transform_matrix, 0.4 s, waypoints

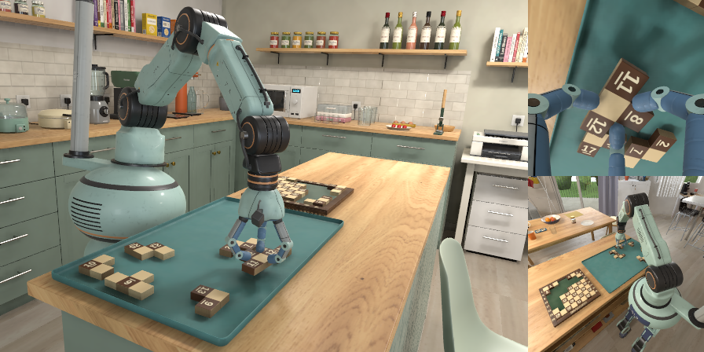R -274 -550 890, -1 -1 -100, 11 99 -1, 38, tips 0 -28 134, 23 15 132, -21 14 132. Base. Camera -940 -890 1245, 87 44 -24, 46 -89 5
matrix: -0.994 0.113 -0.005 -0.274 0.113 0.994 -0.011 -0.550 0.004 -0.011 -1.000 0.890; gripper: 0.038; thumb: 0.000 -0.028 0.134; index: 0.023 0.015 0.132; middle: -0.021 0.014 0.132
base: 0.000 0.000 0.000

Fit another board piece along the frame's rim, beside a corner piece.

matrix: -0.864 -0.503 0.001 -0.171 -0.503 0.864 -0.013 -0.531 0.006 -0.012 -1.000 0.910; gripper: 0.023; thumb: 0.000 -0.022 0.131; index: 0.019 0.010 0.130; middle: -0.020 0.010 0.131
